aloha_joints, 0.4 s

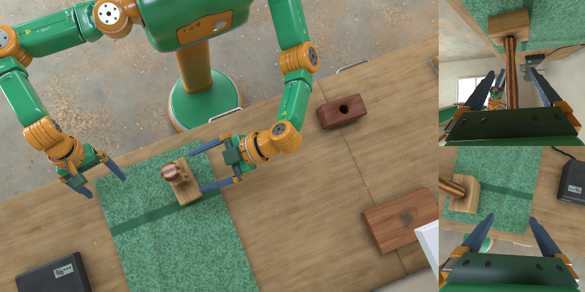R joints 71 98 -67 111 -89 67 6, 369 -366 147, 45 6 -89, 13 -99 0, 80. L joints 67 2 -46 60 -91 75 130, 426 -134 188, -6 -83 -55, 100 -6 -1, 78. Torso joints 849. Camera 502 -112 958, -15 6 -99, 37 93 0
[1.174, 0.028, -0.796, 1.054, -1.581, 1.302, 2.263, 0.98, 1.246, 1.713, -1.168, 1.934, -1.551, 1.163, 0.111, 1.00, 0.849]

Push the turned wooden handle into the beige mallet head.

[1.197, 0.144, -0.748, 1.129, -1.515, 1.395, 2.275, 0.98, 1.245, 1.713, -1.169, 1.931, -1.552, 1.163, 0.109, 1.00, 0.849]
